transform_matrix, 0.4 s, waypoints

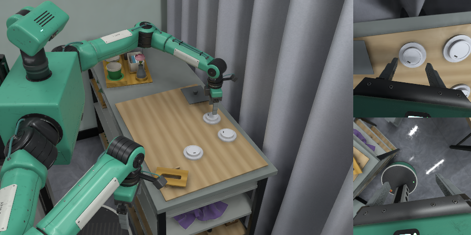R 356 -373 259, -1 0 -100, -23 -97 0, 110. L 681 318 78, 0 0 -100, 9 -100 0, 67. Base. Camera 450 -998 1080, 4 78 -63, 100 -4 1
right matrix: 0.973 -0.230 -0.010 0.356 -0.230 -0.973 0.001 -0.373 -0.010 0.001 -1.000 0.259; gripper: 0.110
left matrix: 0.996 0.087 -0.001 0.681 0.087 -0.996 -0.001 0.318 -0.001 0.001 -1.000 0.078; gripper: 0.067
base: 0.000 0.000 0.000

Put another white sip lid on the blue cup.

right matrix: 0.973 -0.230 -0.010 0.356 -0.230 -0.973 0.000 -0.373 -0.010 0.003 -1.000 0.259
left matrix: 0.996 0.087 0.007 0.681 0.087 -0.996 0.008 0.317 0.008 -0.007 -1.000 0.032
